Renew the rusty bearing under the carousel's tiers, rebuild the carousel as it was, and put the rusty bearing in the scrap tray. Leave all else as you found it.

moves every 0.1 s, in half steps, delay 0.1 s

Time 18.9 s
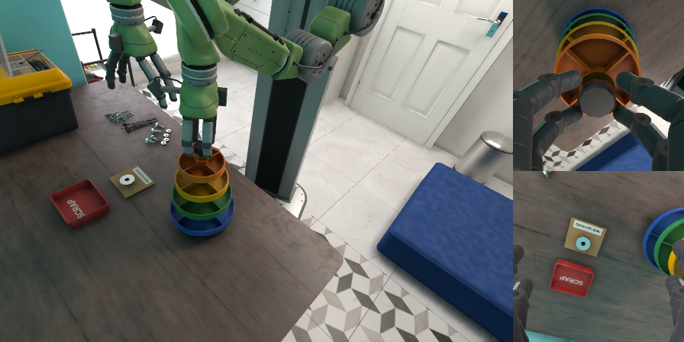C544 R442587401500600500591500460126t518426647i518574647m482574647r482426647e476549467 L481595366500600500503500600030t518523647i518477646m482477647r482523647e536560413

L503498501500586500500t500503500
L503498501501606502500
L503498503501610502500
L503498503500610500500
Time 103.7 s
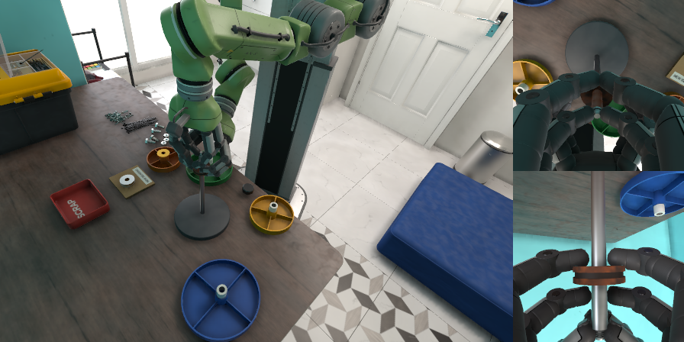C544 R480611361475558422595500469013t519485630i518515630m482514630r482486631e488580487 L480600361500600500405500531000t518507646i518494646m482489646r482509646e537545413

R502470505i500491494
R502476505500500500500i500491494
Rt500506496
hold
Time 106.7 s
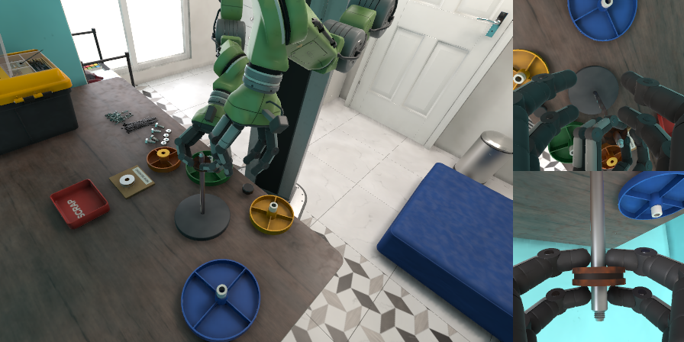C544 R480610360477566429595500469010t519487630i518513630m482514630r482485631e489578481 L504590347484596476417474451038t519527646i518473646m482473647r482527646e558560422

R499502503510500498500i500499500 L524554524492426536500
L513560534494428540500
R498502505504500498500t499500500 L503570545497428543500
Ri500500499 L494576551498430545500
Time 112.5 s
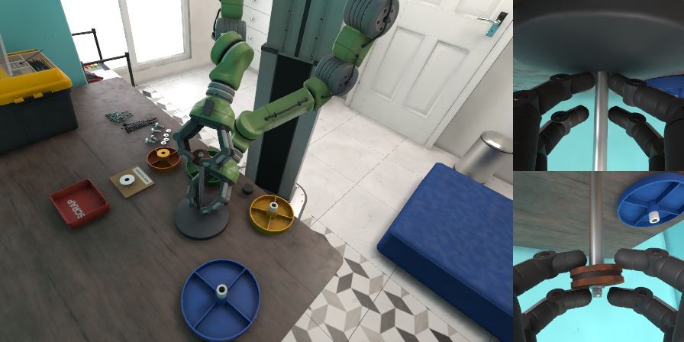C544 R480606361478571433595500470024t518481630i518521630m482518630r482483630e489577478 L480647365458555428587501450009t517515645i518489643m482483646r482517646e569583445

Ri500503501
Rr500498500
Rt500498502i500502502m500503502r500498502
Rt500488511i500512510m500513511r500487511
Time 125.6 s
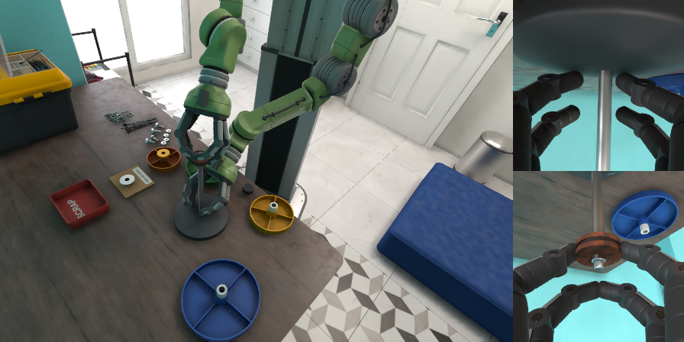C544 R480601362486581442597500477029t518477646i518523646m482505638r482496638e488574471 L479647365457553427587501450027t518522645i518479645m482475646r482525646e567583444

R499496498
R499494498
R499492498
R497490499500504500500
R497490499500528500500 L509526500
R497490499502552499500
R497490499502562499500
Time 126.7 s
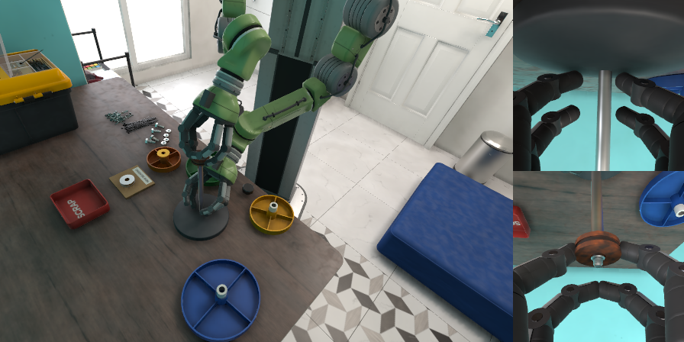C544 R479600362470581449586500449029t518477645i518523646m482505638r482496638e490573467 L479647365457553427587501450027t518522645i518479645m482475646r482525646e568583444

R500492500500442500500
R500492500500486500500t500545469
R497492499500536500500
R498492501502560499500
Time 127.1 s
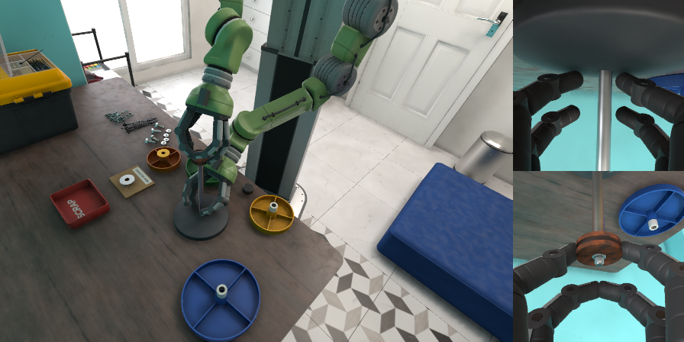C544 R479600362475581446591500458029t518478645i518523646m482505638r482496638e490574468 L479647365457553427587501450027t518522645i518479644m482475646r482525646e568583444

R498494501502556499500
R499494498500512500500
R501494497500464500500
R502494499502440499500
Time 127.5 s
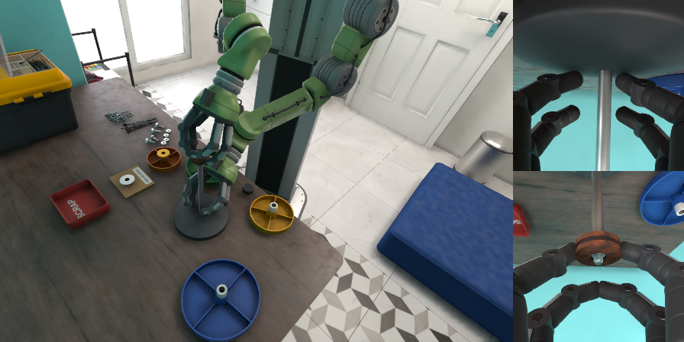C544 R479599362470581449586500449029t519478645i518523646m482505638r482496638e490573467 L479647365457553427587501450027t518522645i518479644m482475646r482525646e567583444

R500494500500442500500
R500494500500488500500
R498494501502536499500
R498494501502560499500t500544471i500441449
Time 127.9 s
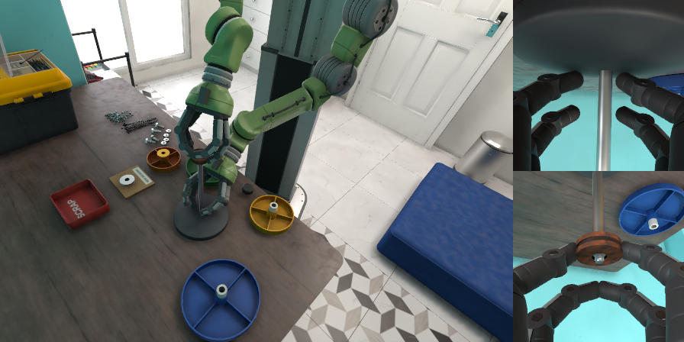C544 R479599362475581446591500458029t519478645i518524646m482505638r482496638e490573468 L479647365457553427587501450027t518522645i518479644m482475646r482525646e568583444

R500494500500558500500
R500496500500512500500
R502496499501462497500
R502496499501440497500
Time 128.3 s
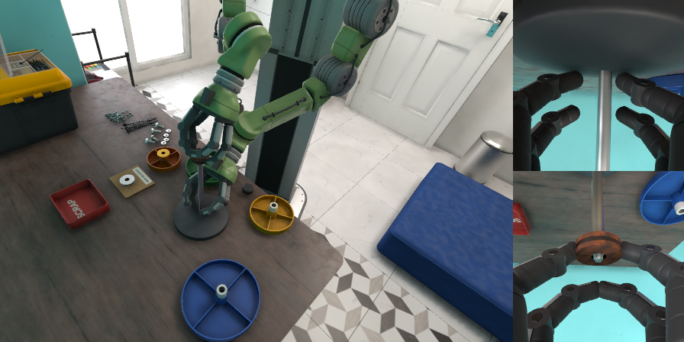C544 R479599362471581449586500450029t520478645i518523646m482505638r482496638e490573467 L479647365457553427587501450027t518522645i518479644m482475646r482525646e567583444

R500496500500444500500
R500496500500488500500
R498496501502538499500
R498496501502560499500
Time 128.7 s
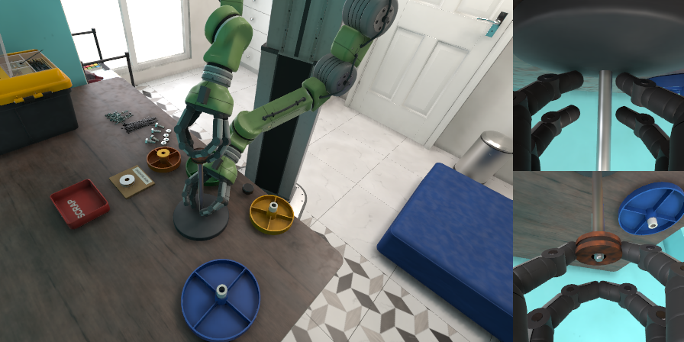C544 R480599362476581446591500458029t520478645i518523645m482505638r482496638e490573468 L479647365457553427587501450027t518522645i518479644m482475646r482525646e567583444

R498496501500558500500
R500496500500512500500
R502496499502464499500
R502496499502440499500
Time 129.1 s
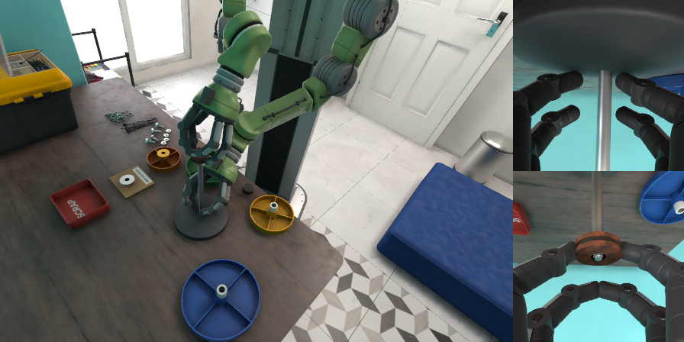C544 R479599362470581449586500449029t520478645i518523645m482505638r482496638e490573466 L479647365457553427587501450027t518522645i518479644m482475646r482525646e567583444

R500496500500444500500
R500496500500488500500
R498496501502536499500
R498496501502560499500
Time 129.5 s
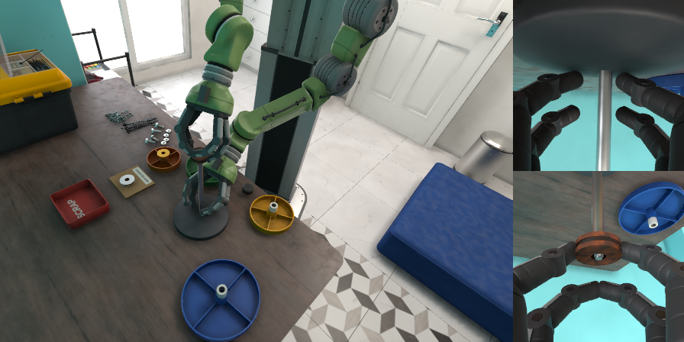C544 R480598362475581446591500458029t519478645i518523645m482505638r482496638e490573468 L479647365457553427587501450027t518522645i518479644m482475646r482525646e567583444

R498496501500556500500
R500496500500512500500
R500496500502464499500
R500496500502440499500t498545471i501442450
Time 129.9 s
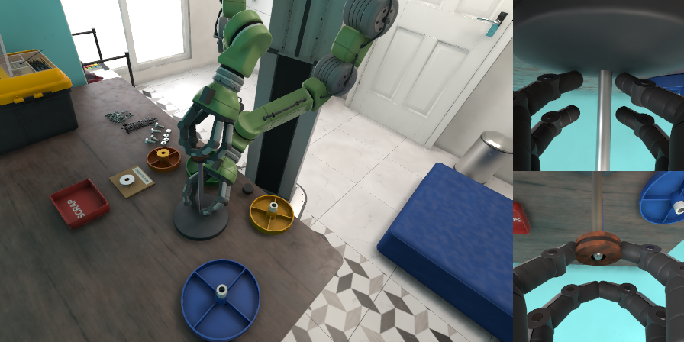C544 R479598362470581449586500449029t520478645i518523645m482505638r482496638e490573466 L479647365457553427587501450027t518522645i518479644m482475646r482525646e567583444

R502496499499444498500i501442449
R500496500499488498500i501442449
R498496501500536500500t501545471i501442449
R497494499502560499500i501442450
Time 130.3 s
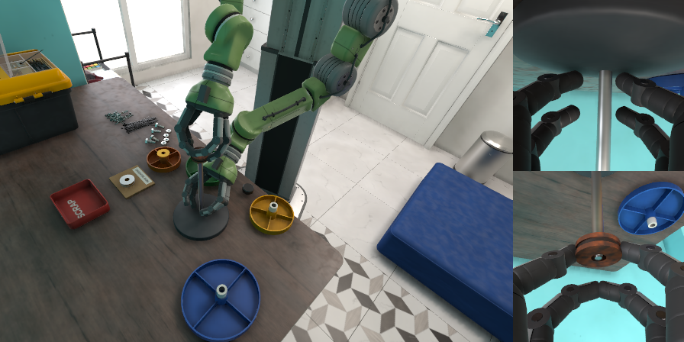C544 R480598362476581446591499458029t517478645i518523645m482505638r482496638e490573468 L479647365457553427587501450027t518522645i518479644m482475646r482525646e567583444

R497494499502556499500i501442450
R500496500500512500500t500545471i501442450
R500496500500464500500i501442450
R500496500502438499500i501442450
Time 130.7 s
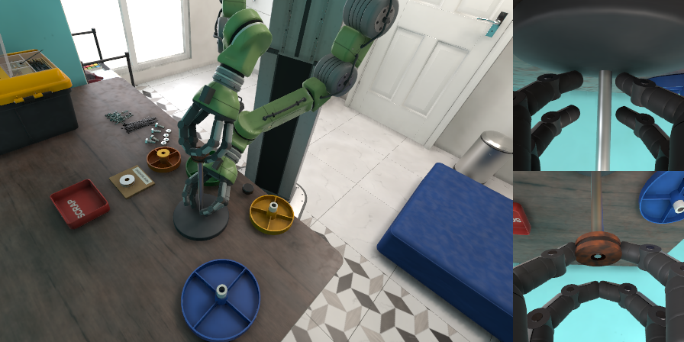C544 R479598362470581449586500449029t519478645i518523645m482505638r482496638e490573466 L479647365457553427587501450027t518522645i518479644m482475646r482525646e567583444

R502496499500438500500i501442450
R500496500500460500500i501442450
Ri501442450
Ri501442449
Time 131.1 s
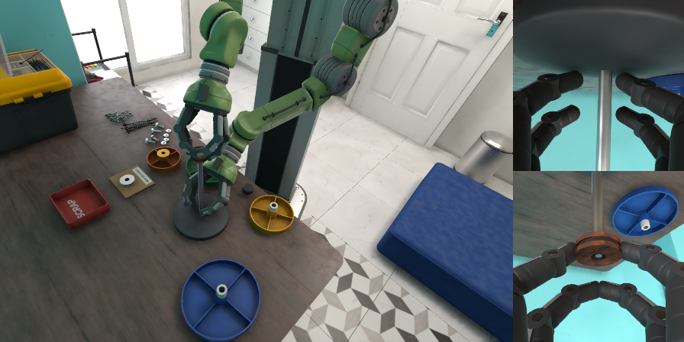C544 R480598362486581443597500476029t519478645i518523645m482505638r482496638e488574470 L479647365457553427587501450027t518522645i518479644m482475646r482525646e567583444

Ri501442450
R500496500500504500500i502442450
R498496501500526500500i502442449
R498496501502550499500i502442450
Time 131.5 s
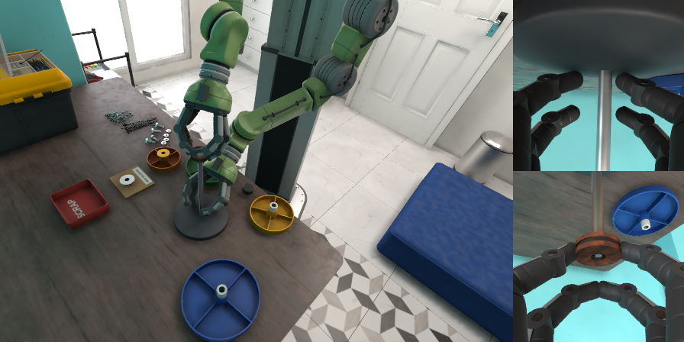C544 R480598362481580444595500469029t518478645i518523645m482505638r482496638e489574469 L479647365457553427587501450027t518522645i518479644m482475646r482525646e567583444

R497496499502562499500i502442450
R498496501502556499500i502442450
R498496501500512500500i502442450
R499496498500464500500i502442450
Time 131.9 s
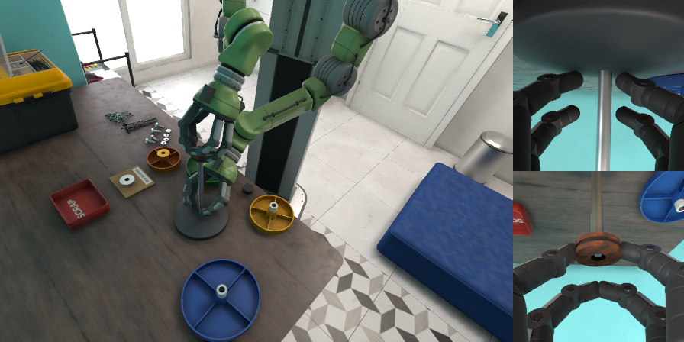C544 R479597362465581452581500441029t519478645i518523645m482505638r482496638e491572464 L479647365457553427587501450027t518522645i518479644m482475646r482525646e567583444

R500496500502440499500i502442449
R500496500500442500500i502442449
R500496500500488500500i502442449
R498498501502536499500t499545472i502442449
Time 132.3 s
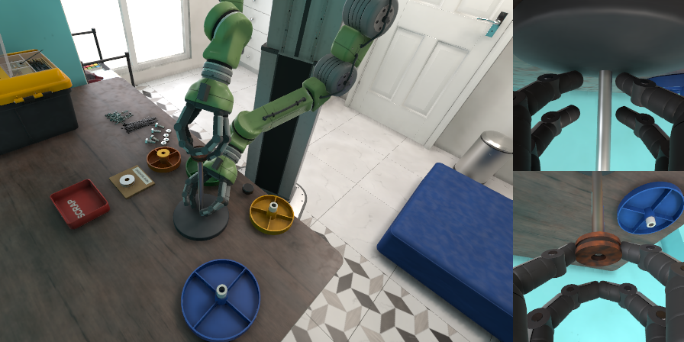C544 R480597362481581444595500467029t519478645i518523645m482505638r482496638e489574469 L479647365457553427587501450027t518522645i518479644m482475646r482525646e567583444

R498498501502560499500i502442449
R498498501500556500500i502442449
R499498498500512500500t501545472i502442450
R499498498502462499500i502442450e487500521
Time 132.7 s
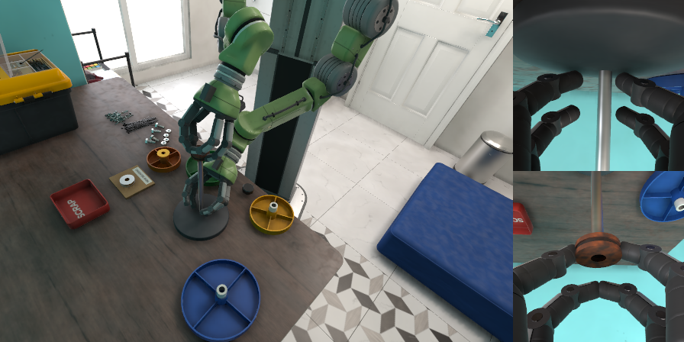C544 R479596362465580452581500441029t517478645i518523645m482505638r482496638e491572464 L479647364457553427587501450027t518522645i518478644m482475646r482525646e567583444

R498504501502440499500i502442450
R497502499500444500500i502442450
R497502499500488500500i501442450
R498502496500536500500i501442450
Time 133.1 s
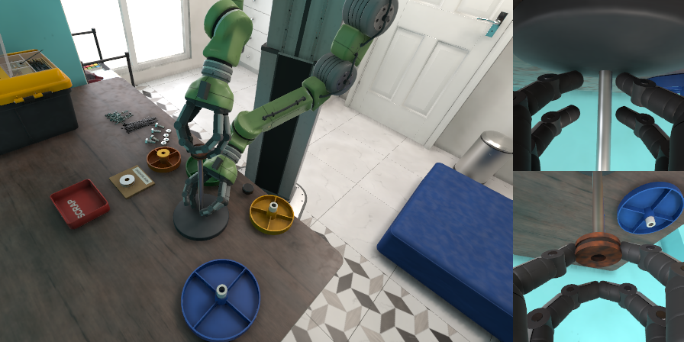C544 R480596362481581444595500467029t518478645i518523645m482505638r482496638e489573469 L479647365457553427587501450027t518522645i518479644m482475646r482525646e567582444

R498502496502560499500i501442450
R499502498502562499500i501442450
R499500498500540500500i501442450
Ri501442450
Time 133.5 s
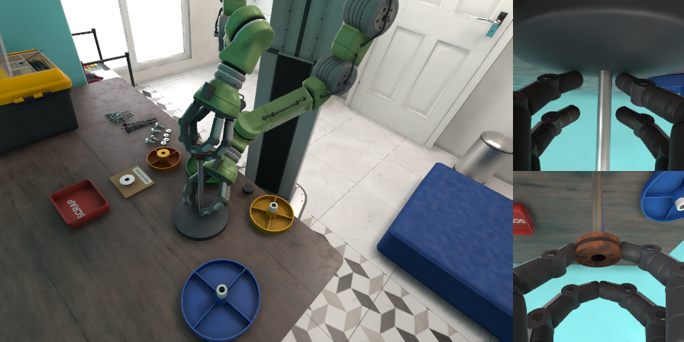C544 R479596363461581455575500434029t518478645i518523645m482505638r482496638e492571462 L479647365457553427587501450027t518522645i518478645m482475646r482525646e567582444

Ri501442450
Ri501442450
R497500497i501442450
R497492497i501442450
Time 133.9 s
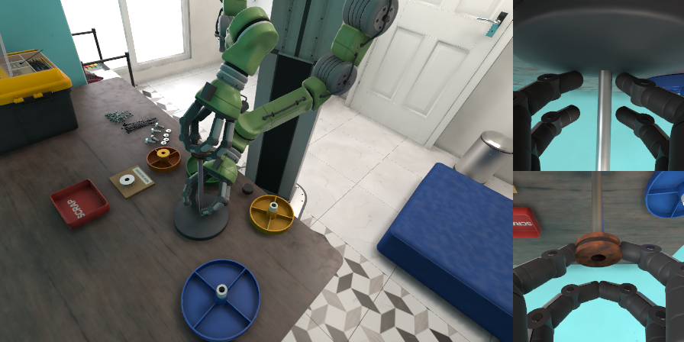C544 R479596363461581456575500434029t518478645i518523645m482505638r482496638e492571462 L479647365457553427587501450027t518522645i518479644m482475646r482525646e567582444

R498484496i501442450
R499480498i501442450
R499480498i501442450
Ri501442450
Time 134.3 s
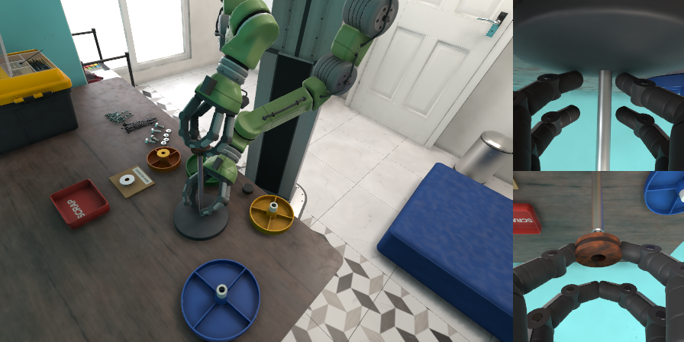C544 R479592363461581456575500434029t518478645i518523645m482505638r482496638e492570461 L479647365457553427587501450027t518522645i518479644m482475646r482525646e567582444

Ri501442450
Ri501442450
Ri501442449
R497500497t500543474i501444453m500464471r500535471
R488500499t500538480i502448461m500470478r500530478 L507518501
R478502501502502499500t500535483i502451467m500474482r500526483 L507512501
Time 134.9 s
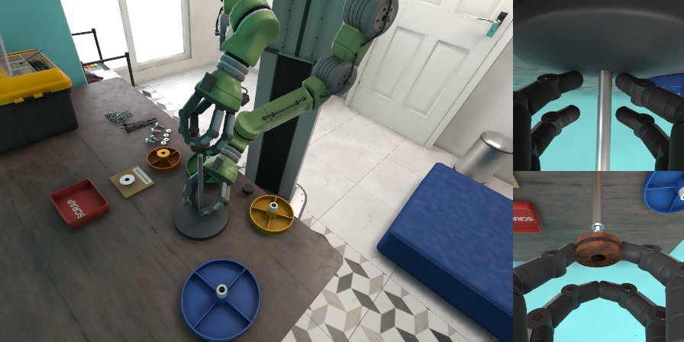C544 R479591363461581456575500434029t518477645i518523645m482505639r482496638e492569461 L479647365457553427587501450027t518522645i518479645m482475646r482525646e567582444

R462502504503504497500t500532485i502454471m500477485r500523486 L507504501
R445502509505504496500t500531486i502456473m500479487r500521487 L507496501
R427508513506504495500t500530487i502458475m500480488r500520488 L510492508
R413516517506506493500t501529488i502459477m500481489r500518489 L513488520
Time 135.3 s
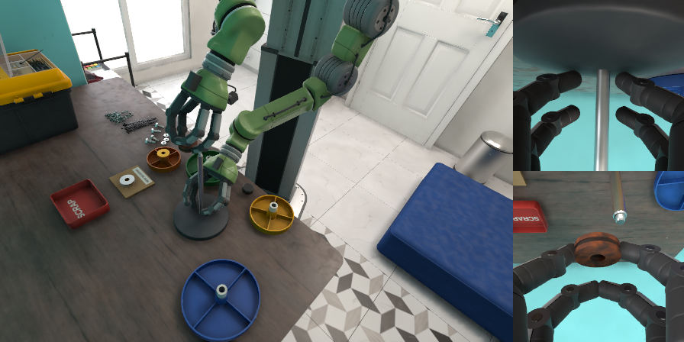C544 R469593364462583459573500432030t518477645i518522645m482505639r482495639e489569461 L480647364458555428587501450032t518524646i518476646m482475646r482525646e569583445

R405528518506506493500t501528489i502460478m500482490r500517490 L522482538t500502501i500497501m500498501r500502501
R405540518506506493500i502461478m500483490 L528478549t500503500i500496500m500497500r500503500
R409552517506508495500i502462479r500516491 L534478542500500500500i500497500r500503500
R414562514506508495500i502462479m500483490 L538482527502498499500i500498500r500502500
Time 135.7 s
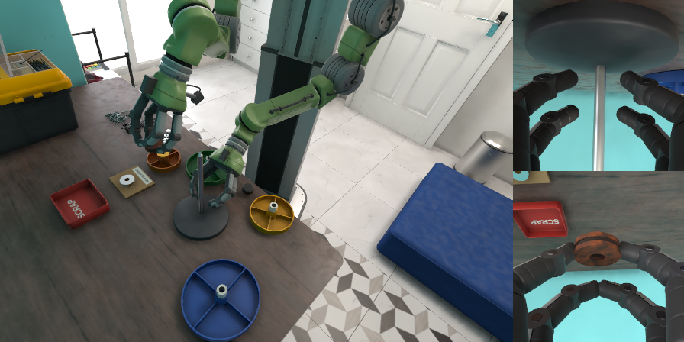C544 R448600367465587465570499429030t519476646i518522645m482505640r482495639e482571461 L485643373458555428586501450039t519527647i518473646m482473647r482527646e578583450

R421570514505506496500i502462479 L545488497504498498500m500499500
R422574513505504496500i502462480m500484491 L555492471505496498500
R425574514505504496500t499528488i502463480 L566494446509494496500
R427574513505506496500i502463480 L568494432511494495500
